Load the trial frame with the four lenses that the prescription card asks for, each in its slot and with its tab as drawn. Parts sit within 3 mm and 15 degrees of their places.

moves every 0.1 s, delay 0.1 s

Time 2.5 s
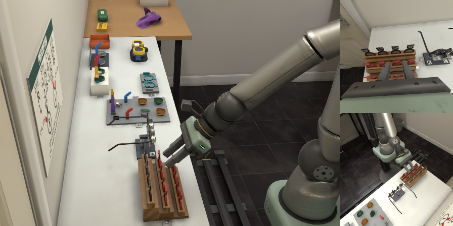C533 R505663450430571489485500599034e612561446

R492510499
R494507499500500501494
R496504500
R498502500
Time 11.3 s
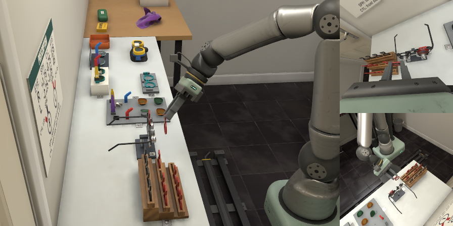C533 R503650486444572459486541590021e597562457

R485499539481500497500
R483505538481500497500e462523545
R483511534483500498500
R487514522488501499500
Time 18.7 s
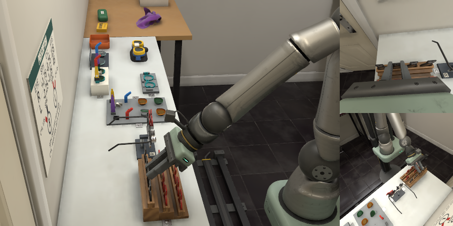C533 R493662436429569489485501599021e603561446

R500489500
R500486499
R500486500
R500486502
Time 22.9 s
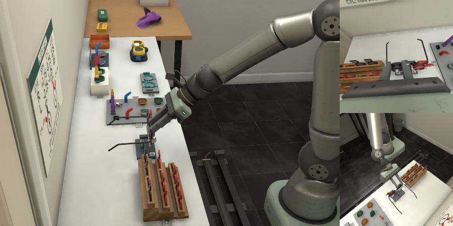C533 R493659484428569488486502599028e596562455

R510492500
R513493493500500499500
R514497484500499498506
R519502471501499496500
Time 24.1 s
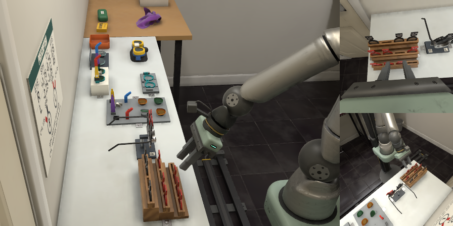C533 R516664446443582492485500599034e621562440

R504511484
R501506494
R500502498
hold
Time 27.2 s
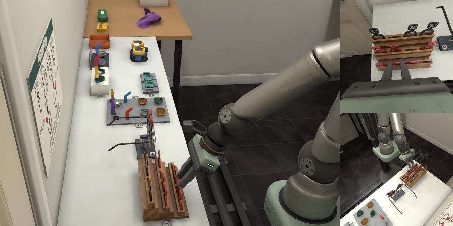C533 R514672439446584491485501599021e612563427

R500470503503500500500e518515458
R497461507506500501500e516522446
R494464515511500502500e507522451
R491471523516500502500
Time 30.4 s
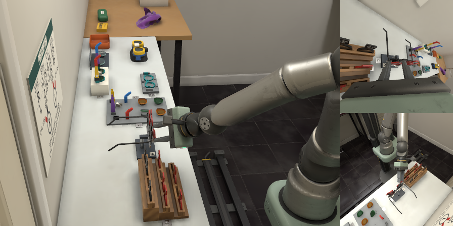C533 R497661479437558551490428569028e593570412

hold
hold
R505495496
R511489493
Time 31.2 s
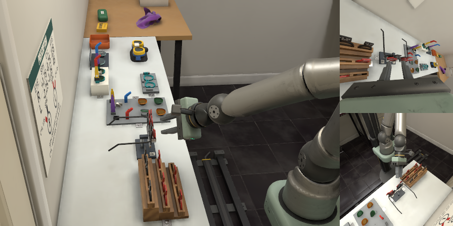C533 R503652480436559549489430571036e604570407

R510468519497500500514
R507480514498500500500
R503491507
R501497503
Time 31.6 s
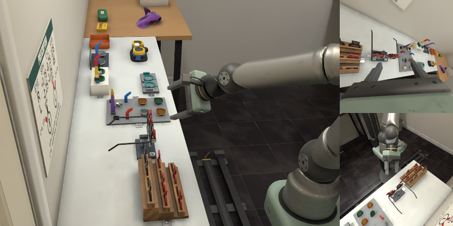C533 R507638487436562546489434574080e611570408

hold
hold
hold
hold
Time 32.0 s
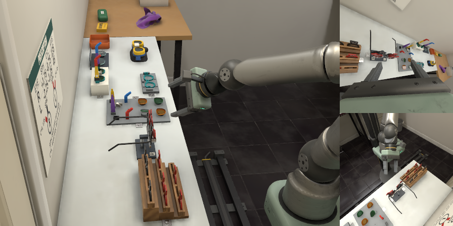C533 R508637488436562546489434574080e611570408

hold
hold
hold
hold
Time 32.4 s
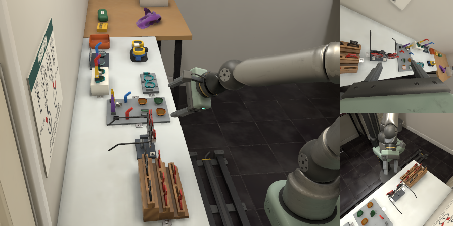C533 R508637488436562546489434574080e611570408

hold
hold
hold
hold
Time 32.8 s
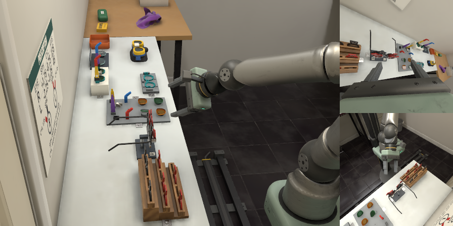C533 R508637488436562546489434574080e611570408

done
